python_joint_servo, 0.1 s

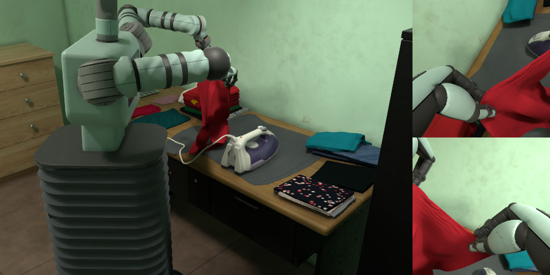R joints 104 1 -88 80 -156 47 -85, 385 320 295, -3 50 -86, 81 52 28, 0, tips 13 36 105, 19 45 106, 3 42 105. L joints 120 130 -120 131 99 -80 77, 321 456 305, -17 -14 -98, -87 -45 21, 0, tips 14 -31 106, 18 -45 106, 2 -41 107. Torso joints 292. Camera 331 -1213 788, -2 91 -42, 100 2 -1
right.servo_j([1.811, 0.019, -1.537, 1.403, -2.718, 0.821, -1.486])
right.gripper.move(0.000)
right.move_thumb(0.013, 0.036, 0.105)
right.move_index(0.019, 0.045, 0.106)
right.move_middle(0.003, 0.042, 0.105)
left.servo_j([2.087, 2.262, -2.097, 2.285, 1.724, -1.391, 1.344])
left.gripper.move(0.000)
left.move_thumb(0.014, -0.031, 0.106)
left.move_index(0.018, -0.045, 0.106)
left.move_middle(0.002, -0.041, 0.107)
torso.move(0.292)

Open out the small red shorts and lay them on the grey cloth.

right.servo_j([1.810, 0.020, -1.537, 1.404, -2.716, 0.819, -1.487])
right.move_thumb(0.020, 0.080, 0.074)
right.move_index(0.014, 0.012, 0.085)
right.move_middle(0.004, 0.028, 0.096)
left.servo_j([2.088, 2.264, -2.097, 2.284, 1.725, -1.392, 1.343])
left.move_thumb(0.013, -0.038, 0.104)
left.move_index(0.017, -0.038, 0.104)
left.move_middle(0.003, -0.036, 0.104)
